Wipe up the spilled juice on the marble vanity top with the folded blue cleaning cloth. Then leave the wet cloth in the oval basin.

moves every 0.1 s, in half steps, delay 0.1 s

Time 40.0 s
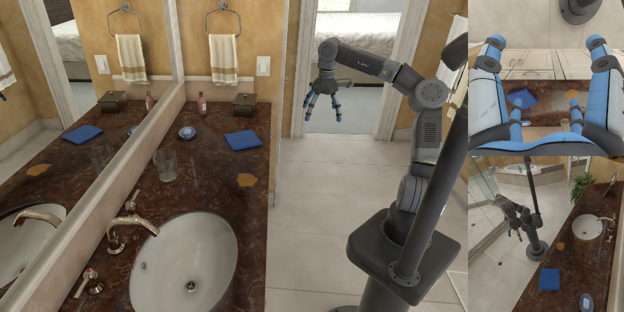C533 R585640544500600500422500438150t500414647i586500647m500586647r414500647e657605495

hold
Rt500498499i503500499m500503499r497500499
Rt500490495i510500495m500510495r490500495
Rt500481488i520500489m500520489r480500489
Rt500476482i525500484m500525484r475500484
Rt500480484i521500485m500521485r479500485
Rt500490490i512500490m500512490r488500490
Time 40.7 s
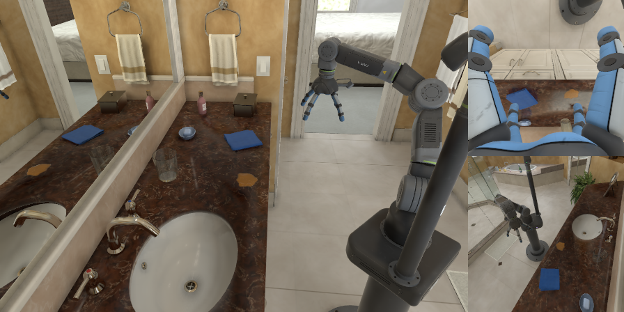C533 R585640544500600500422500438150t500397636i602500638m500602638r398500638e657605495

hold
hold
hold
Rt500499499
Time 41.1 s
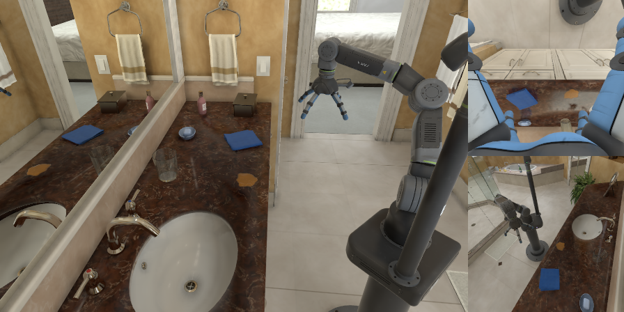C533 R585640544500600500422500438150t500388628i613500630m500613630r387500630e657605495

R502496501
R504490501504502501500
R509480502506504502500
R512470502509508502500
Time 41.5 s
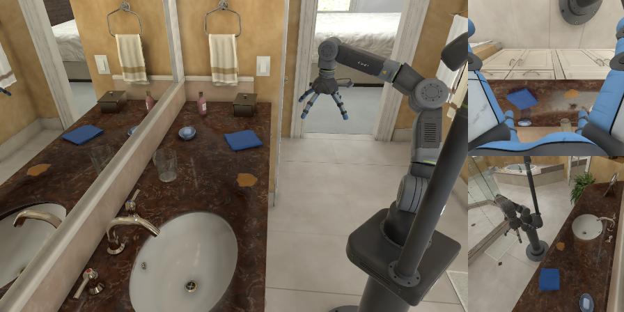C533 R585639544500600501421500438150t500388628i613500630m500613630r387500630e657605494

R516462503510510503500
R519452502515512504500
R522444502516512505500
R523436500519514505500
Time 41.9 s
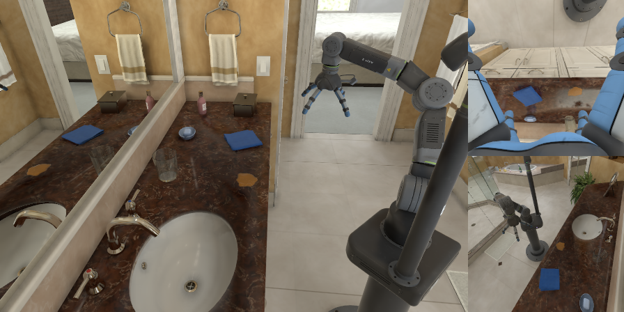C533 R588633545498600507418503443150t500388628i613500630m500613630r387500630e659602489

R524432499522516505500
R524426496525518504500
R525422492526520503500
R522418489529520503500e497466433
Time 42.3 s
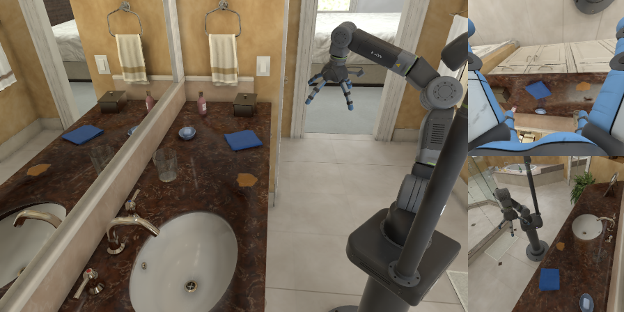C533 R592622545496598519413506451150t500388628i613500630m500613630r387500630e660598482

R520416485529522503500e489466427
R514416483530522501500e483466422
R509418479531522499500e476468424
R500422477532522498500e469472426
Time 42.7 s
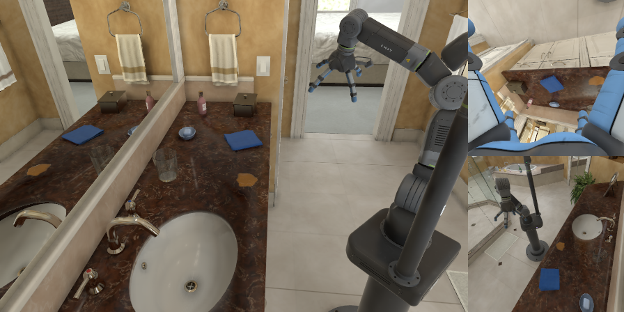C533 R595608543498594535408512463150t500388628i613500630m500613630r387500630e659592470

R492428475532522495500e461474427
R483438476532522492500e451478430
R474446479530520491500e440480434
R462456480529518490500e432486440
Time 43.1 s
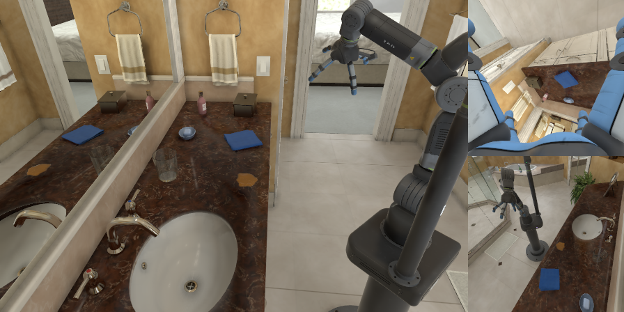C533 R594596540506586551405520477150t500388628i613500630m500613630r387500630e652588458

R445468479527514489500e426490448
R428482475523508488500e421494457
R410496474516502487500
R398512474510494488500
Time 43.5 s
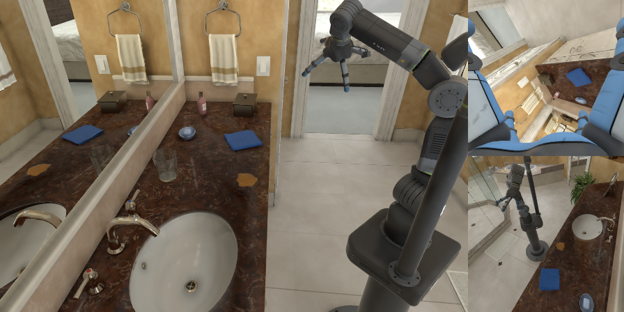C533 R587591537514578561405527487150t500388628i613500630m500613630r387500630e643587452

R387530478504490485500e412510491
R384546484498488486500e415514501
R384566494494488485500e413518512
R388584505490488487500e414524523
